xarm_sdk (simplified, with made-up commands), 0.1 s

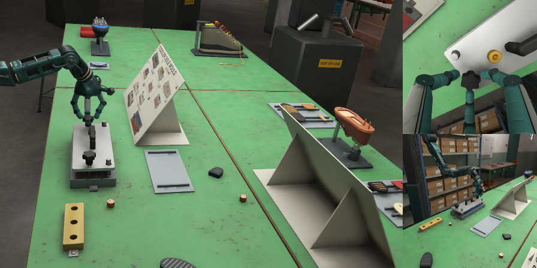R 516 -233 105, 0 0 -100, -95 32 0, 47, tips 0 -32 152, 27 16 152, -28 16 152. Base. Camera -485 -1200 746, 80 40 -44, 49 -86 11
arm.set_servo_cartesian([515.6, -233.4, 105.3, -179.9, -0.1, -108.5])
arm.set_gripper_position(270)
arm.move_thumb(0.0, -31.7, 152.0)
arm.move_index(27.5, 15.9, 152.4)
arm.move_middle(-27.6, 15.9, 152.3)
base.move(0.0, 0.0, 0.0)

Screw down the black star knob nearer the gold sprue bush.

arm.set_servo_cartesian([514.6, -233.5, 104.2, -179.9, -0.1, -95.0])
arm.set_gripper_position(280)
arm.move_thumb(0.0, -32.8, 152.0)
arm.move_index(28.4, 16.1, 152.4)
arm.move_middle(-28.0, 15.9, 152.3)
base.move(0.1, 0.0, 0.0)
